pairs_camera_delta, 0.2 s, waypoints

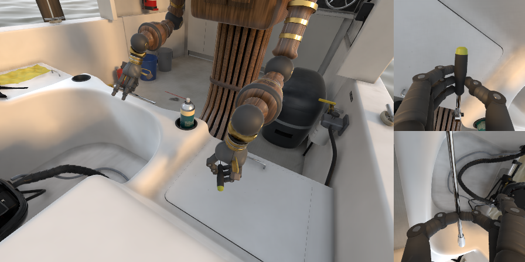R -331 -185 883, -35 86 37, -18 33 -93, 0, tips 0 -11 128, 23 79 145, 0 7 130, -23 85 142. L 79 135 601, -18 69 70, -98 -20 -5, 13, tips 0 17 144, 23 -16 146, 0 -14 146, -23 -14 145. Camera 1041, 7 -77 -64

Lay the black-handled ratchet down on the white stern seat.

R: position x=-1 y=-25 z=+71 rotation rx=+4.0 ry=+13.2 rz=+4.6 thumb thumb_x=+0 thumb_y=+19 thumb_z=-14 index index_x=+0 index_y=+0 index_z=+0 middle middle_x=+0 middle_y=-29 middle_z=-27 ring ring_x=+0 ring_y=+4 ring_z=-3 | L: position x=+15 y=+59 z=+22 rotation rx=-3.7 ry=+4.9 rz=+0.8 grip=-13 thumb thumb_x=+0 thumb_y=-32 thumb_z=-18 index index_x=+0 index_y=+17 index_z=-7 middle middle_x=+0 middle_y=+20 middle_z=-9 ring ring_x=+0 ring_y=+17 ring_z=-7
